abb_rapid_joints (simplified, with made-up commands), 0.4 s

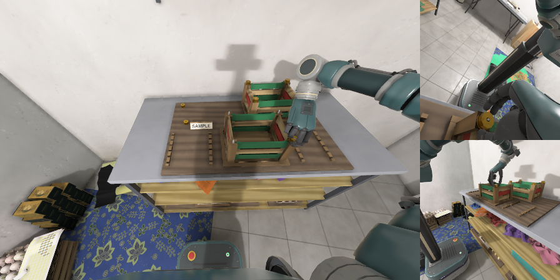R joints 114 55 -121 84 127 -109 -139, 449 -336 965, 0 0 -100, -97 25 0, 31, tips 15 24 124, 24 70 125, 7 70 125, -10 40 66, -22 39 59. Torso joints 642. Base. Camera 130 -30 1359, 63 0 -77, -2 -100 -2
MoveAbsJ [113.6,55.4,-121.3,84.2,126.9,-109.3,-139.0], v10, fine, tool0;
g_MoveTo 31.2;
Set_thumb [15.1,23.6,124.3];
Set_index [23.9,69.5,125.5];
Set_middle [6.6,70.0,125.0];
Set_ring [-10.3,39.9,65.8];
Set_little [-21.6,39.3,59.1];
Set_torso [641.5];
Set_base [0.0,0.0,0.0];

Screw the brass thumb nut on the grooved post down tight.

MoveAbsJ [113.5,55.6,-121.2,83.7,127.6,-109.0,-137.6], v10, fine, tool0;
g_MoveTo 18.5;
Set_thumb [15.2,30.0,124.3];
Set_index [23.9,61.1,125.5];
Set_middle [6.6,62.5,125.1];
Set_ring [-10.3,39.8,65.8];
Set_little [-21.3,39.3,58.8];
